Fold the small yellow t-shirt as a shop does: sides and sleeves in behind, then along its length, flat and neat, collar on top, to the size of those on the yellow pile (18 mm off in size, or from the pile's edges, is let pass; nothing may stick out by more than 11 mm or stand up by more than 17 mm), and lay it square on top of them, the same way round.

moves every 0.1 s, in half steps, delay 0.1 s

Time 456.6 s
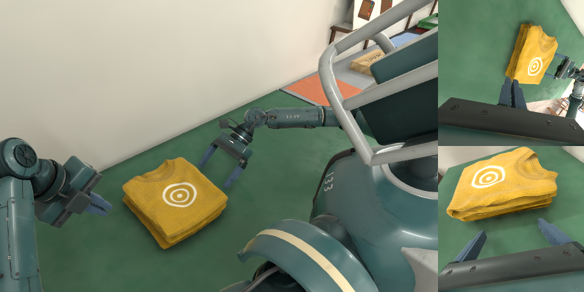C537 R491651413440561449436500577110e599619441 L441614349532588535559453565004e449603270

R491500493
R491500493
R491500491
R488500490
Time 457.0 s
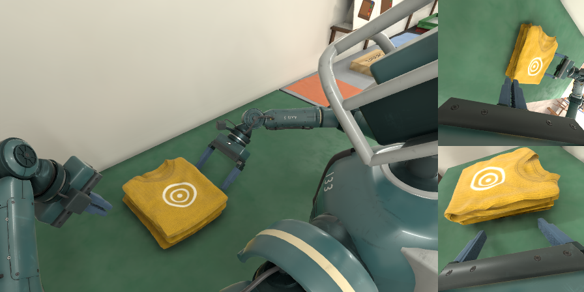C537 R489651412440561449436500577110e597619441 L441614349532588535559453565004e449603270

R488500490
R488500490
R486500490
R486502490
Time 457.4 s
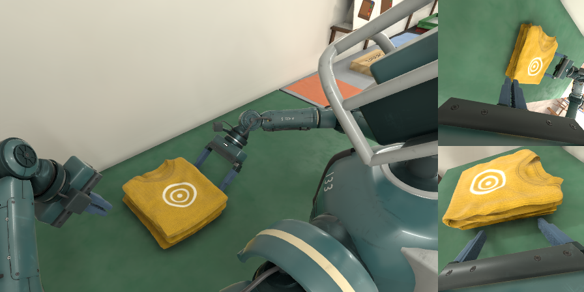C537 R487651410440561449436500577110e594619440 L441614349532588535559453565004e449603270

R486500488
R484500488e484492498
R484500488
R484500488
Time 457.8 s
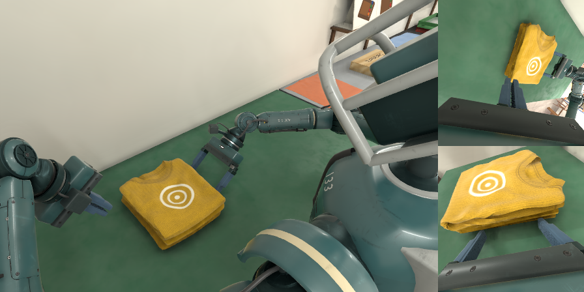C537 R483651407440562449436500577110e591618440 L441614349532588535559453565004e449603270

R484500486
R482498489
R482500487
R484502486
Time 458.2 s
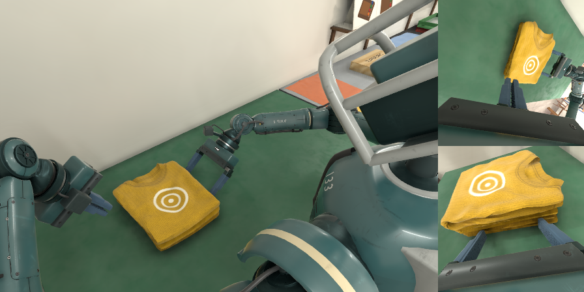C537 R480651405440561449436500577110e587618439 L441614349532588535559453565004e449603270

R484502486
R482502487
R482502487
R482502487
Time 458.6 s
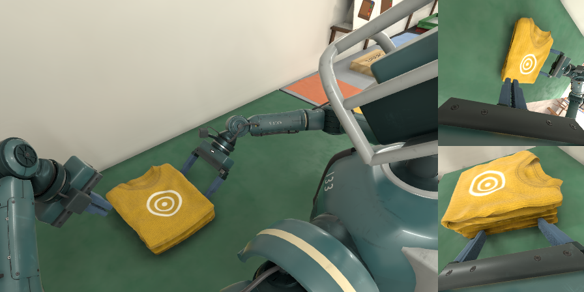C537 R476651402439561450436500577110e584618438 L441614349532588535559453565004e449603270

R482502487
R484502486
R484502486
R484504486
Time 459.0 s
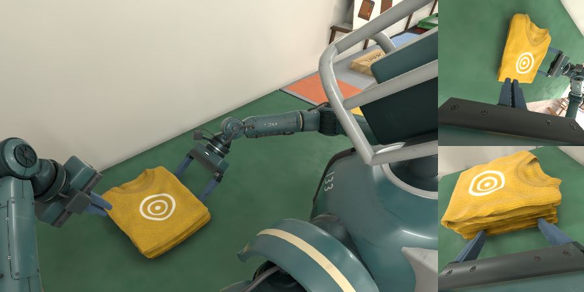C537 R473651400439561450436500577110e580618436 L441614349532588535559453565004e449603270

R482504487
R484504486
R486504490
R484504488
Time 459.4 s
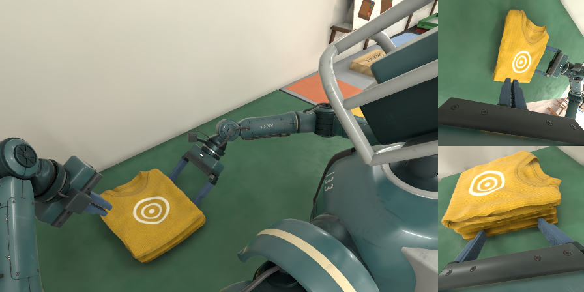C537 R469651397439561449436500577110e577618435 L441614349532588535559453565004e449603270

R484504488
R486504490
R489504492
R489504492
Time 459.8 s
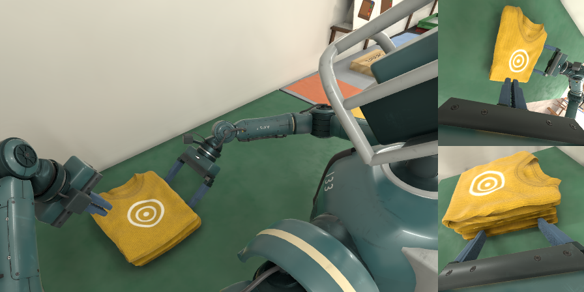C537 R467651395440561449436500577110e574617433 L441614349532588535559453565004e449603270

R489504492
R489504492
R491504491
R491504493
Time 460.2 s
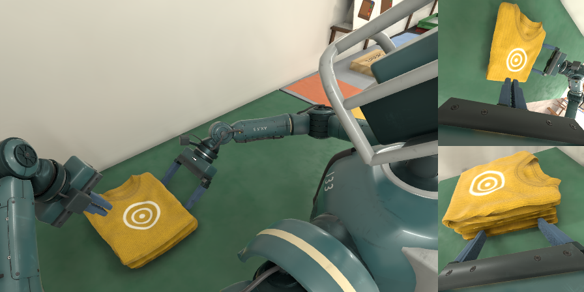C537 R465651394440561449436500577110e572617432 L441614349532588535559453565004e449603270

R493504495
R493504495
hold
R495504497
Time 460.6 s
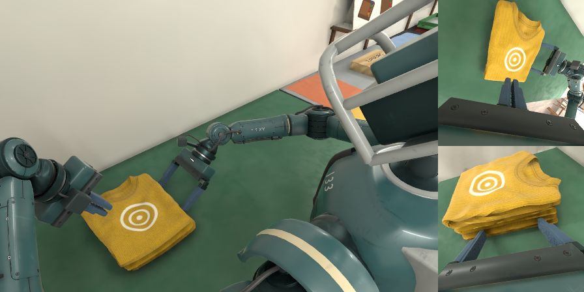C537 R463651393439561449436500577110e571617432 L441614349532588535559453565004e449603270

hold
hold
hold
R500504502
R505504503
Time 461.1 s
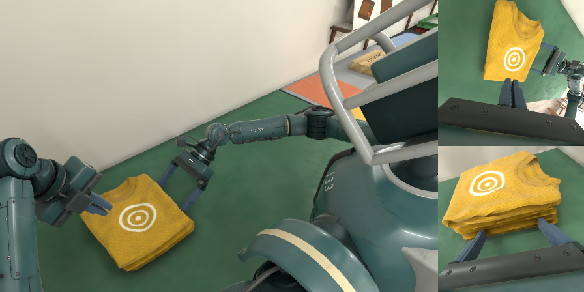C537 R463651392440561449436500577110e570617432 L441614349532588535559453565004e449603270

R509502509
R514496512
R519490515502500500500
R521488515
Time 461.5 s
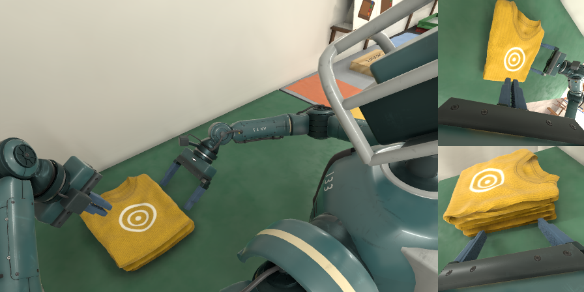C537 R466650395440562450436500577110e573617433 L441614349532588535559453565004e449603270

R519486515502500498500
R516484514502500498500
R514484510502500498500
R511488506502500498500
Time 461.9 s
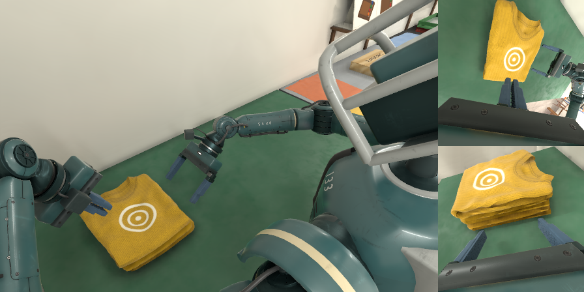C537 R470647397441563450436500577110e576615436 L441614349532588535559453565004e449603270

R507490505502500498500
R505494503
hold
hold
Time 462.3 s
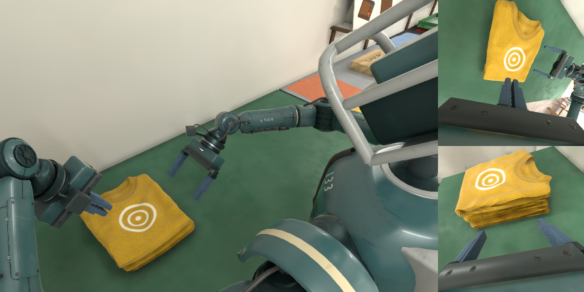C537 R471646398441564451436500577110e577613436 L441614349532588535559453565004e449603270

hold
L498502500
L496502499
L493504497
L489508494500502500500
L485510492
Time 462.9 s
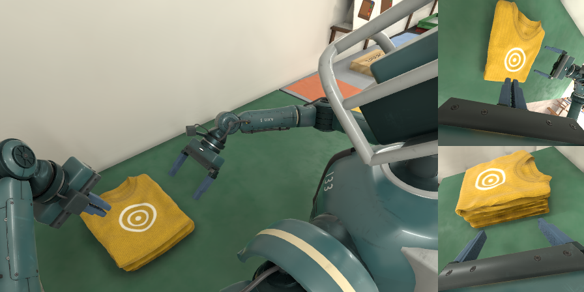C537 R471646398441564451436500577110e577613436 L440615348532588535559453565004e449603269

L481512493502502498500
L478514491502502498500
L476518490502502498500
L474520490502504498500
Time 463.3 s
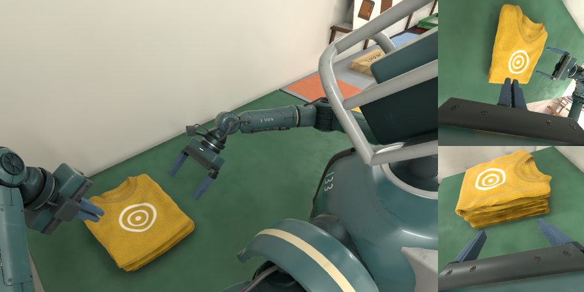C537 R471646398441564451436500577110e577614436 L435618347533587535560451564004e449604268

L470522490
L468526491502504498500
L470528492502504498500
L471530494502504500500
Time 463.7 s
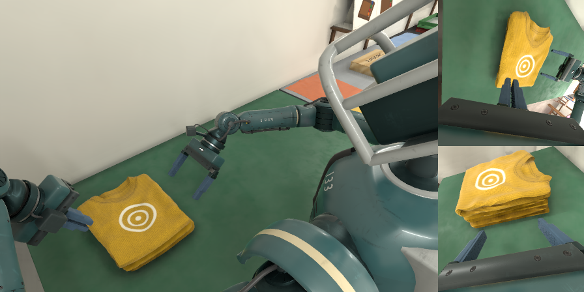C537 R471646398441564451436500577110e577614436 L429623344536586536560449561004e449605269

L469534497502504500500
L469540499502504498500
L472542502502504498500
L475544506502502500500
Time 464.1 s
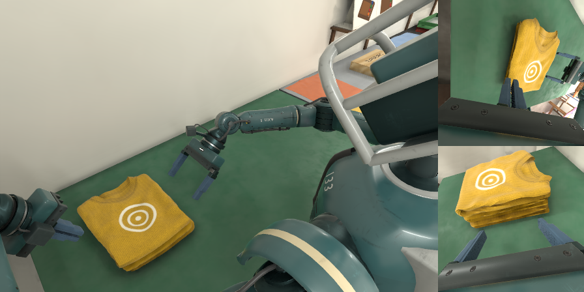C537 R471646398441564451436500577110e577614436 L423630344539585535562448559004e449608272

R500498500 L479546509
L483546511
L486544512
L492540515
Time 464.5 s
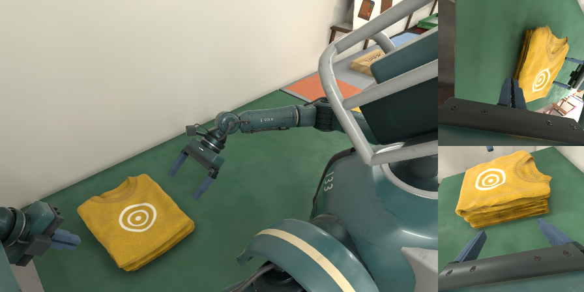C537 R471646398441564451436500577110e577613436 L418640346539585536562447558004e449611275

L498538514
L502532512
L504528512
L505522509
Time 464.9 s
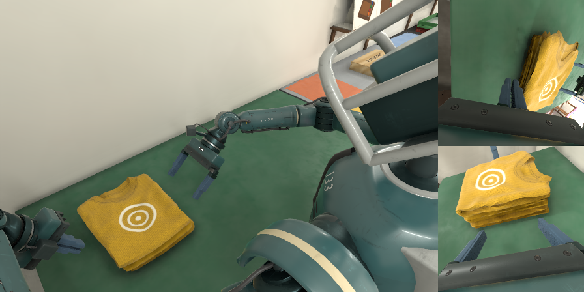C537 R471646398441564451436500577110e577613436 L418647349539585536562447558004e449614277

L505518509
L503510506
L503506504
hold
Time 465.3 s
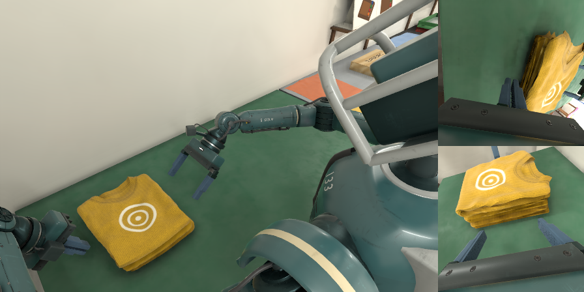C537 R471646398441564451436500577110e577613436 L419651350539585536562447558004e449615277

hold
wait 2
L500500502
L503500504
L505500505
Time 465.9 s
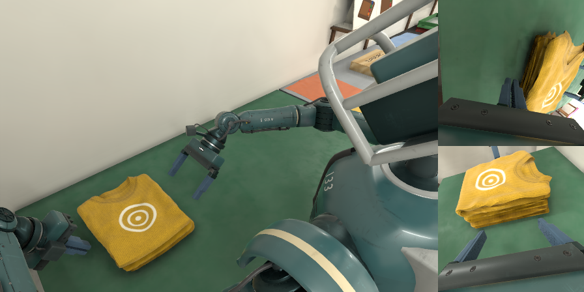C537 R471646398441564451436500577110e577613436 L420651351539585536562447558004e449615277

L507500505
L507500505
L507500507
L507500509
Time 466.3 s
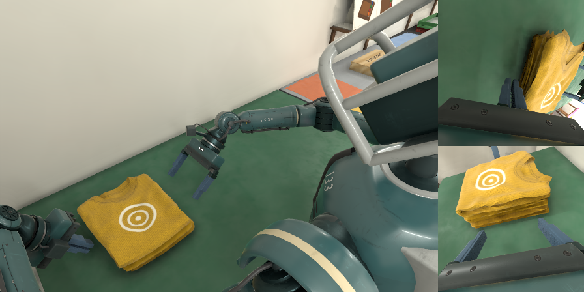C537 R471646398441564451436500577110e577613436 L421651352539585536562447558004e449615277

L509500509
L509500507
L509500507
L509500509
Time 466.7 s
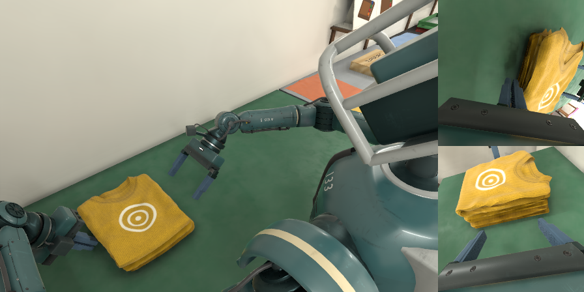C537 R471646398441564451436500577110e577613436 L423651354539585536562447558004e449616277

L509500509
L507500507
L505500505
L505500505
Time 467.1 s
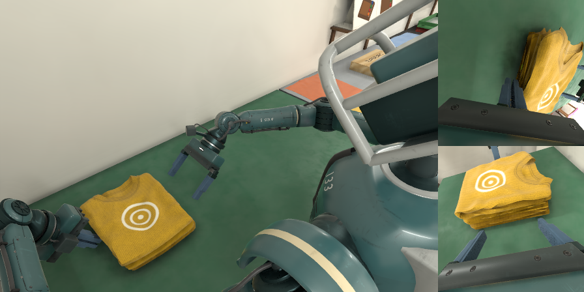C537 R471646398441564451436500577110e577613436 L424651355539585536562447558004e450616278

hold
L502500502
L502500502
hold
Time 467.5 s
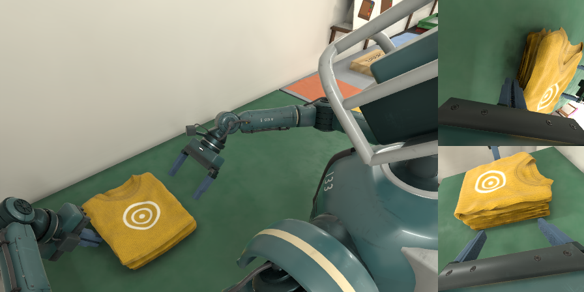C537 R471646398441564451436500577110e577613436 L425651356539585536562447558004e450616278

hold
L500500500
hold
R500502500502500498500 L500500498
L498500498
R500504500504500497500 L495500497
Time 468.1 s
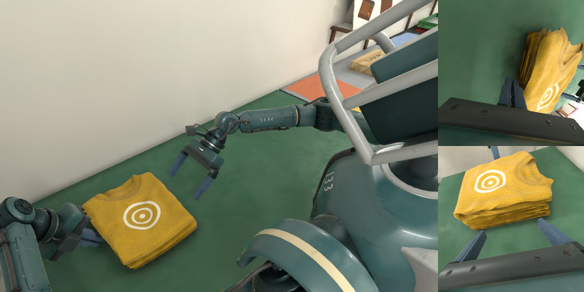C537 R471646398442565451436500577110e577613436 L425651355539585536562447558004e450616278

R502506500505500495500 L493500495
R502506500507500491500 L493500493502500500500
R502506500509500491500 L493498491
R502508500511500490500 L493500493
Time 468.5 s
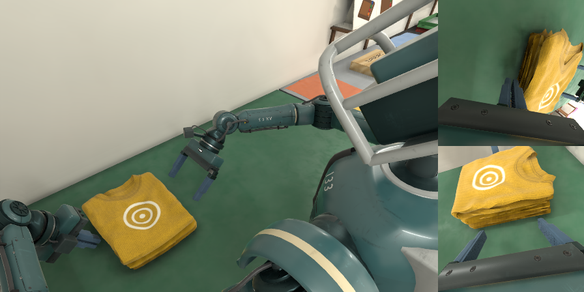C537 R471647398445570455436500577110e575611436 L423651354539585537562447558004e450616277

R502512500510500488500 L493500495
R500512498510500486500 L495500497
R500512498510500486500 L495500497
R500510498512498486500
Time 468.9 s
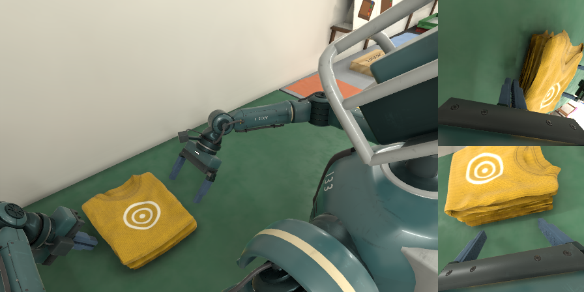C537 R471650398452578460436500577110e571607435 L422651353539585537562447558004e450616277

R500510498512500486500
R497510496510500488500
R497510496509500491500
R497510494509500491500
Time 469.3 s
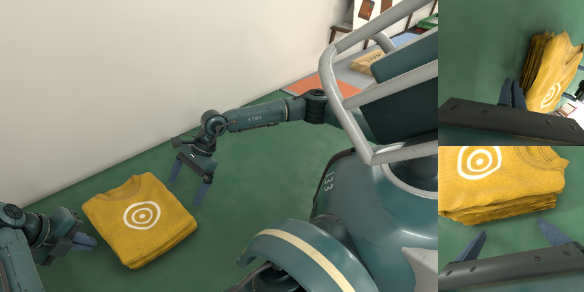C537 R471652397460585466436500576110e566604432 L422651353539585537562447558004e450616277

R495506495507500493500
R497506496507500493500
R497506496505500493500
R497504496503500495500
